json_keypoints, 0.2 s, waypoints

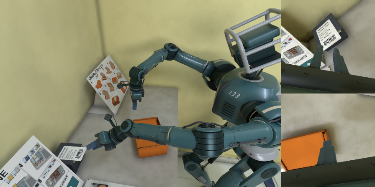R 546 -127 147, 9 1 -100, 9 -100 0, 0. L 743 118 128, 82 -11 -56, -53 -52 -67, 26. Base. Camera 559 673 742, -5 -85 -53, -100 7 -2
{"right": {"points": [535.0, -128.3, 266.6, 544.9, -117.4, 147.1, 546.8, -137.3, 147.1]}, "left": {"points": [644.9, 131.7, 195.4, 731.2, 106.2, 112.7, 755.4, 130.0, 143.2]}, "base": [0.0, 0.0, 0.000]}

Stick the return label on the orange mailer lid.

{"right": {"points": [535.1, -128.0, 266.5, 545.1, -117.1, 147.0, 547.0, -137.0, 147.0]}, "left": {"points": [647.1, 131.3, 174.2, 735.5, 109.6, 92.7, 760.1, 123.5, 128.5]}, "base": [-0.1, 0.0, 0.000]}
